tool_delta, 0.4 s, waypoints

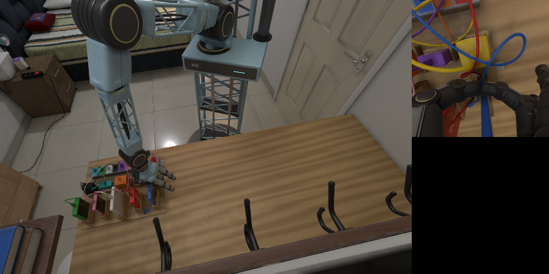R -308 924 390, 1 100 0, 100 -1 -6, 0, tips 0 -10 157, 30 102 173, 0 6 159, -30 103 173. Camera 1016, -3 81 58, 100 4 0

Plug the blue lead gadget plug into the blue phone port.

R500500489501501500501t500519486i500494503m500470476r500494503
